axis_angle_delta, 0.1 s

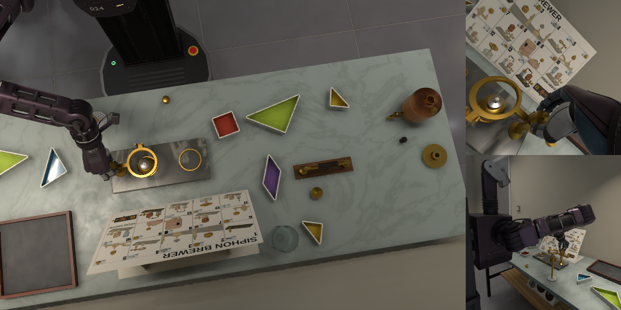R 534 -72 132, -1 0 -100, 100 1 -1, 19, tips 15 23 104, 20 55 105, 5 55 105, -8 35 47, -18 35 43. Base. Camera 760 234 1266, -17 3 -98, 16 99 0

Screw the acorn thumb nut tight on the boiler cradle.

position: 0.0 -0.1 0.0; rotation: -0.02 0.01 -1.00 26.5; gripper: 0.4; thumb: 0.0 2.1 -0.7; index: -0.2 -1.0 -0.3; middle: 0.0 -1.2 -0.5; ring: 0.0 0.1 0.0; little: 0.1 -0.1 0.1
base: 0.0 0.0 0.0
